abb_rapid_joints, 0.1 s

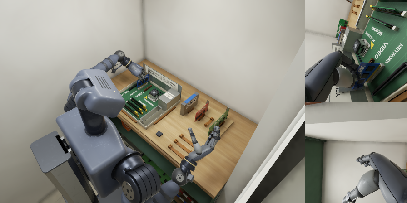R joints -20 3 2 139 113 -6 16, 422 -193 341, 44 58 68, 82 -56 -5, 96, tips 15 -12 123, 21 106 124, 4 106 125, -13 107 122, -28 104 102. L joints 41 60 -29 61 110 -76 -115, 584 473 100, 50 -5 -86, -2 100 -7, 0, tips 15 -42 123, 24 -52 124, 6 -52 125, -11 -43 56, -22 -42 51. Torso joints 684. Base. Camera -81 -491 1088, 43 55 -72, 78 -63 -2
T_ROB_R: MoveAbsJ [-20.1,3.5,1.7,139.4,113.3,-5.9,16.3], vmax, fine, tool0;
T_ROB_R: g_MoveTo 96.0;
T_ROB_R: Set_thumb [15.0,-12.1,123.1];
T_ROB_R: Set_index [21.1,105.7,124.2];
T_ROB_R: Set_middle [4.0,106.4,125.3];
T_ROB_R: Set_ring [-12.5,106.7,121.6];
T_ROB_R: Set_little [-28.1,104.4,102.2];
T_ROB_L: MoveAbsJ [40.7,59.9,-28.6,61.1,110.1,-75.7,-115.3], vmax, fine, tool0;
T_ROB_L: g_MoveTo 0.0;
T_ROB_L: Set_thumb [15.3,-42.4,123.2];
T_ROB_L: Set_index [23.5,-52.4,124.5];
T_ROB_L: Set_middle [6.3,-52.0,125.3];
T_ROB_L: Set_ring [-10.5,-42.9,55.6];
T_ROB_L: Set_little [-22.1,-41.6,51.2];
Set_torso [684.1];
Set_base [0.0,0.0,0.0];

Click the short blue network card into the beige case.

T_ROB_R: MoveAbsJ [-20.1,3.5,1.6,139.4,113.3,-5.9,16.2], vmax, fine, tool0;
T_ROB_R: Set_index [21.1,105.6,124.3];
T_ROB_R: Set_ring [-12.6,106.7,121.6];
T_ROB_L: MoveAbsJ [40.6,59.8,-28.6,60.9,110.0,-75.7,-115.4], vmax, fine, tool0;
T_ROB_L: Set_thumb [24.3,-91.5,85.2];
T_ROB_L: Set_index [16.4,-25.5,107.5];
T_ROB_L: Set_middle [3.5,-24.5,104.7];
T_ROB_L: Set_ring [-10.8,-43.2,55.2];
T_ROB_L: Set_little [-21.7,-41.6,51.3];
Set_base [0.1,0.0,0.0];
